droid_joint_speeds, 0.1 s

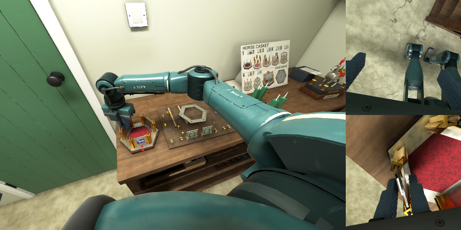R joints 83 14 -90 71 -95 86 98, 528 -38 64, -1 1 -100, -65 -76 0, 18. L joints -8 130 21 133 127 -71 47, 304 263 233, 1 0 -100, 0 -100 0, 110. Torso joints 372. Base. Head -29 43. Camera 101 -41 485, 63 -36 -69, -49 -87 0

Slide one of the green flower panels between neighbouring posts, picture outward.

[0.09, 0.01, 0.05, 0.04, 0.06, 0.10, 0.02, 0.83, 0.00, 0.00, 0.00, 0.00, 0.00, 0.00, 0.00, 0.00, 0.001, 0.000, 0.000, 0.00, 0.00, 0.00]
